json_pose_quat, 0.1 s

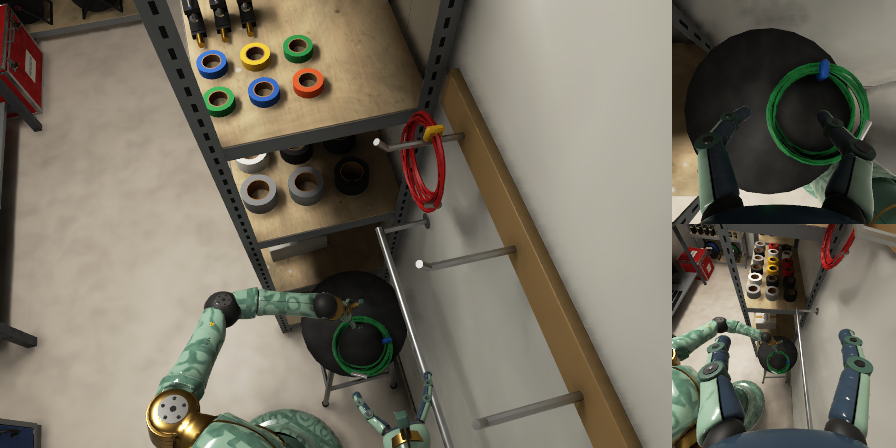R 265 -166 905, 68 57 -46, 70 -70 16, 83, tips 0 -50 96, 0 49 97. L 496 -2 247, 35 -38 -86, -72 -69 1, 52, tips 0 32 96, 0 -31 97. Camera 153 -152 1579, 38 23 -90, 51 -86 -1
{"right": {"position": [0.265, -0.166, 0.905], "rotation": [0.131, -0.773, -0.366, -0.501], "gripper": 0.083, "thumb": [0.000, -0.050, 0.096], "index": [0.000, 0.049, 0.097]}, "left": {"position": [0.496, -0.002, 0.247], "rotation": [0.111, 0.886, -0.378, 0.245], "gripper": 0.052, "thumb": [0.000, 0.032, 0.096], "index": [0.000, -0.031, 0.097]}}

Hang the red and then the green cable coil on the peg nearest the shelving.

{"left": {"position": [0.495, -0.003, 0.240], "rotation": [0.105, 0.886, -0.384, 0.239], "gripper": 0.053, "index": [0.000, -0.032, 0.096]}}
